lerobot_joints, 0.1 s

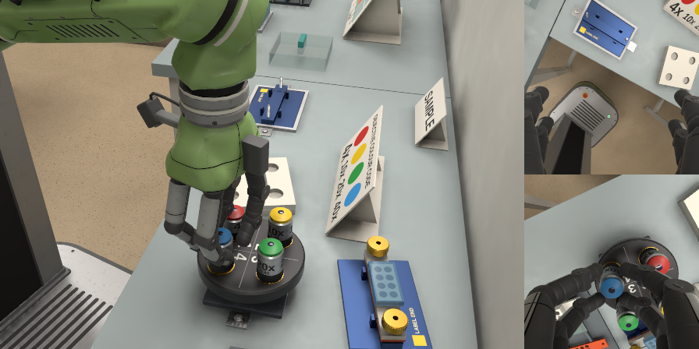R joints -9 22 22 56 137 124 59, 589 -122 91, 0 0 -100, 6 100 0, 16, tips 18 -16 147, 18 16 147, -18 16 147, -18 -16 147. L joints 0 -55 63 118 120 148 -106, 326 199 222, 22 0 -98, 69 -71 15, 126, tips 18 74 147, 18 -74 147, -18 -74 147, -18 74 147. Torso joints 792. Camera 827 -467 481, -39 70 -60, 87 49 2
{"right_j1.pos": -8.5, "right_j2.pos": 22.1, "right_j3.pos": 22.0, "right_j4.pos": 55.7, "right_j5.pos": 136.6, "right_j6.pos": 123.8, "right_j7.pos": 58.9, "right_grip.pos": 12, "right_thumb_x.pos": 18.3, "right_thumb_y.pos": -15.9, "right_thumb_z.pos": 146.6, "right_index_x.pos": 18.4, "right_index_y.pos": 15.8, "right_index_z.pos": 146.5, "right_middle_x.pos": -18.4, "right_middle_y.pos": 15.5, "right_middle_z.pos": 146.6, "right_ring_x.pos": -18.4, "right_ring_y.pos": -15.5, "right_ring_z.pos": 146.6, "left_j1.pos": 0.3, "left_j2.pos": -55.3, "left_j3.pos": 62.9, "left_j4.pos": 117.7, "left_j5.pos": 119.6, "left_j6.pos": 148.3, "left_j7.pos": -106.0, "left_grip.pos": 100, "left_thumb_x.pos": 18.4, "left_thumb_y.pos": 74.0, "left_thumb_z.pos": 146.6, "left_index_x.pos": 18.4, "left_index_y.pos": -74.1, "left_index_z.pos": 146.5, "left_middle_x.pos": -18.4, "left_middle_y.pos": -74.1, "left_middle_z.pos": 146.5, "left_ring_x.pos": -18.4, "left_ring_y.pos": 74.1, "left_ring_z.pos": 146.5, "t1.pos": 792.4}

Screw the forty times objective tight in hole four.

{"right_j1.pos": -8.5, "right_j2.pos": 21.0, "right_j3.pos": 24.7, "right_j4.pos": 53.4, "right_j5.pos": 137.4, "right_j6.pos": 122.7, "right_j7.pos": 30.1, "right_grip.pos": 13, "right_thumb_x.pos": 18.0, "right_thumb_y.pos": -16.4, "right_thumb_z.pos": 146.8, "right_index_x.pos": 18.4, "right_index_y.pos": 15.7, "right_index_z.pos": 146.6, "right_middle_x.pos": -18.4, "right_middle_y.pos": 15.3, "right_middle_z.pos": 146.6, "right_ring_x.pos": -18.4, "right_ring_y.pos": -16.0, "right_ring_z.pos": 146.4, "left_j1.pos": 0.2, "left_j2.pos": -55.3, "left_j3.pos": 63.0, "left_j4.pos": 117.6, "left_j5.pos": 119.6, "left_j6.pos": 148.3, "left_j7.pos": -106.0, "left_grip.pos": 100, "left_thumb_x.pos": 18.4, "left_thumb_y.pos": 74.0, "left_thumb_z.pos": 146.6, "left_index_x.pos": 18.4, "left_index_y.pos": -74.1, "left_index_z.pos": 146.5, "left_middle_x.pos": -18.4, "left_middle_y.pos": -74.1, "left_middle_z.pos": 146.5, "left_ring_x.pos": -18.4, "left_ring_y.pos": 74.1, "left_ring_z.pos": 146.5, "t1.pos": 792.4}
